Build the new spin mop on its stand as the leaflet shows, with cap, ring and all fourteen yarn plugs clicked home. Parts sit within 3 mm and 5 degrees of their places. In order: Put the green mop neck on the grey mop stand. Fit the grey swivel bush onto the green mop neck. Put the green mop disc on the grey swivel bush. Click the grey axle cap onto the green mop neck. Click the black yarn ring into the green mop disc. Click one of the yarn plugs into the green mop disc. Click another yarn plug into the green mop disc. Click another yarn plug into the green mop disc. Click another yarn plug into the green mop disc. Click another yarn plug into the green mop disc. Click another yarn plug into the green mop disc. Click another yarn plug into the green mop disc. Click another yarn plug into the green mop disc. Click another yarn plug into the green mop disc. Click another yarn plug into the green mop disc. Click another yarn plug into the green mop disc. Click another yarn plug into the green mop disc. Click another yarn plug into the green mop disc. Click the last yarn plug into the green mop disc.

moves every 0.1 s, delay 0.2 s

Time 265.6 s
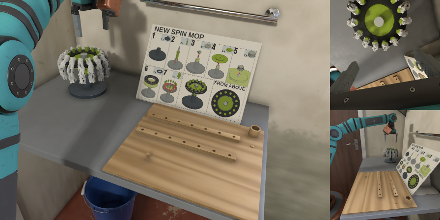C534 R440573472500600500558500582110

hold
hold
hold
hold
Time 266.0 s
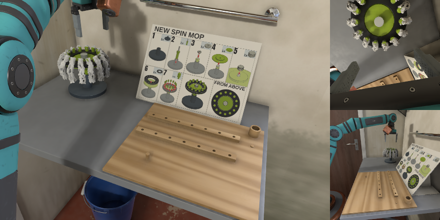C534 R440573472500600500558500582110

done
